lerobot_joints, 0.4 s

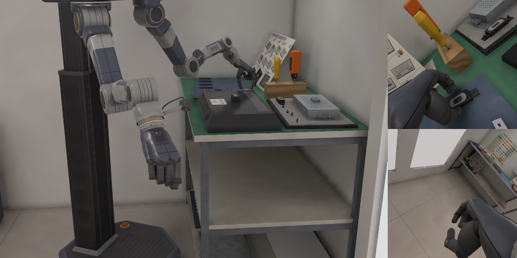R joints 42 49 6 52 -2 -64 -4, 532 -634 78, 0 0 -100, 73 -69 0, 4, tips 18 33 106, 18 61 108, 7 43 74, -10 40 66, -22 39 60. L joints 60 41 14 59 20 -76 -52, 381 670 44, 1 0 -100, -94 -35 -1, 38, tips 15 -20 124, 24 -73 126, 6 -73 125, -10 -40 66, -22 -39 60. Torso joints 619. Base. Camera 936 -1522 525, -34 89 -30, 93 35 -1
{"right_j1.pos": 42.3, "right_j2.pos": 49.3, "right_j3.pos": 5.7, "right_j4.pos": 52.0, "right_j5.pos": -2.2, "right_j6.pos": -64.0, "right_j7.pos": -3.7, "right_grip.pos": 5, "right_thumb_x.pos": 18.0, "right_thumb_y.pos": 32.7, "right_thumb_z.pos": 106.1, "right_index_x.pos": 18.1, "right_index_y.pos": 60.8, "right_index_z.pos": 107.5, "right_middle_x.pos": 6.7, "right_middle_y.pos": 43.4, "right_middle_z.pos": 74.1, "right_ring_x.pos": -10.1, "right_ring_y.pos": 40.3, "right_ring_z.pos": 66.0, "right_little_x.pos": -21.6, "right_little_y.pos": 38.7, "right_little_z.pos": 59.9, "left_j1.pos": 59.6, "left_j2.pos": 41.3, "left_j3.pos": 14.0, "left_j4.pos": 59.4, "left_j5.pos": 20.2, "left_j6.pos": -76.4, "left_j7.pos": -52.5, "left_grip.pos": 39, "left_thumb_x.pos": 15.1, "left_thumb_y.pos": -20.2, "left_thumb_z.pos": 124.1, "left_index_x.pos": 24.1, "left_index_y.pos": -72.8, "left_index_z.pos": 125.8, "left_middle_x.pos": 6.0, "left_middle_y.pos": -73.5, "left_middle_z.pos": 125.0, "left_ring_x.pos": -9.5, "left_ring_y.pos": -40.2, "left_ring_z.pos": 66.0, "left_little_x.pos": -21.7, "left_little_y.pos": -39.2, "left_little_z.pos": 59.9, "t1.pos": 618.7, "forward.pos": 0.0, "left.pos": 0.0, "turn_left.pos": 0.0}

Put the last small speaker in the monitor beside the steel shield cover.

{"right_j1.pos": 42.3, "right_j2.pos": 49.3, "right_j3.pos": 5.7, "right_j4.pos": 52.0, "right_j5.pos": -2.2, "right_j6.pos": -64.0, "right_j7.pos": -3.7, "right_grip.pos": 5, "right_thumb_x.pos": 18.0, "right_thumb_y.pos": 32.7, "right_thumb_z.pos": 106.1, "right_index_x.pos": 18.0, "right_index_y.pos": 60.7, "right_index_z.pos": 107.5, "right_middle_x.pos": 6.6, "right_middle_y.pos": 43.5, "right_middle_z.pos": 74.3, "right_ring_x.pos": -10.2, "right_ring_y.pos": 40.4, "right_ring_z.pos": 65.8, "right_little_x.pos": -21.3, "right_little_y.pos": 38.7, "right_little_z.pos": 59.9, "left_j1.pos": 59.6, "left_j2.pos": 40.2, "left_j3.pos": 14.2, "left_j4.pos": 57.4, "left_j5.pos": 20.7, "left_j6.pos": -73.5, "left_j7.pos": -53.9, "left_grip.pos": 39, "left_thumb_x.pos": 15.0, "left_thumb_y.pos": -20.2, "left_thumb_z.pos": 124.9, "left_index_x.pos": 24.0, "left_index_y.pos": -72.8, "left_index_z.pos": 125.8, "left_middle_x.pos": 6.0, "left_middle_y.pos": -73.3, "left_middle_z.pos": 125.8, "left_ring_x.pos": -9.5, "left_ring_y.pos": -40.2, "left_ring_z.pos": 66.0, "left_little_x.pos": -21.5, "left_little_y.pos": -39.2, "left_little_z.pos": 60.0, "t1.pos": 618.7, "forward.pos": 0.1, "left.pos": 0.0, "turn_left.pos": 0.0}
